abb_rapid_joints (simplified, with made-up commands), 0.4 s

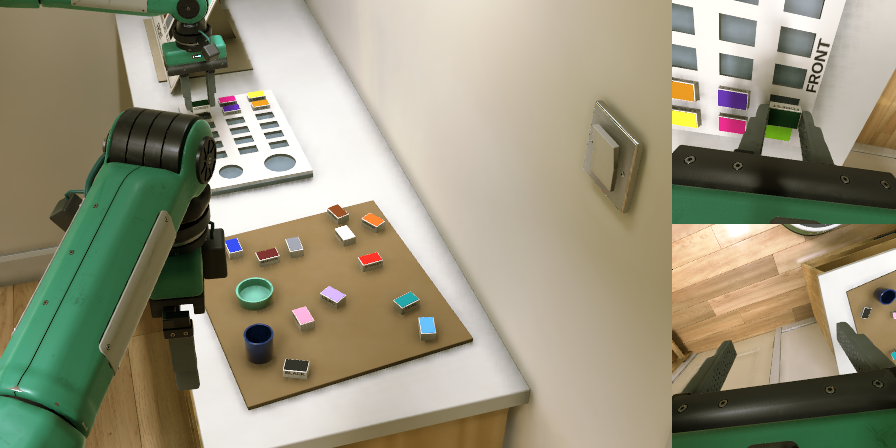R joints 116 56 -86 120 -64 104 -112, 438 -244 328, 0 0 -100, 0 100 0, 110. L joints 102 93 -111 94 89 -80 101, 434 663 53, 0 -1 -100, -98 -18 0, 33. Torso joints 532. Camera 505 -909 974, 9 78 -62, 99 -13 -1
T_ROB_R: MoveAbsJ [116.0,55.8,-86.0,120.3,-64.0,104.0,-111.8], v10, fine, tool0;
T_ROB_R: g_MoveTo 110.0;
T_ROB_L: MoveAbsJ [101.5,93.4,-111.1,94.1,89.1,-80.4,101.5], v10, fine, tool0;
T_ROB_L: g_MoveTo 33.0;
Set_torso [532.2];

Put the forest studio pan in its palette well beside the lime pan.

T_ROB_L: MoveAbsJ [101.1,93.2,-111.3,94.2,89.0,-79.7,101.6], v20, fine, tool0;
T_ROB_L: g_MoveTo 25.0;
